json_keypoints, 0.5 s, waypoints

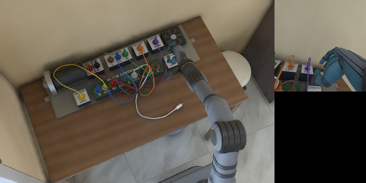R 636 -102 140, 54 28 -79, 80 -45 39, 11, tips 14 23 91, 14 56 92, 6 37 62. Base. Camera 89 265 1424, 32 -13 -94, -41 -91 -1
{"arm": {"points": [570.9, -135.5, 235.4, 623.6, -94.9, 134.4, 648.3, -108.7, 146.4], "thumb": [14.3, 22.9, 90.7], "index": [14.5, 55.9, 91.7], "middle": [5.5, 36.8, 62.2]}, "base": [0.0, 0.0, 0.000]}

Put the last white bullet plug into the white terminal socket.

{"arm": {"points": [484.0, -61.5, 251.2, 503.3, -76.7, 132.8, 532.2, -81.3, 142.0], "thumb": [14.2, 23.0, 90.7], "index": [14.1, 56.0, 91.6], "middle": [5.5, 36.9, 61.6]}, "base": [-0.1, 0.0, 0.000]}
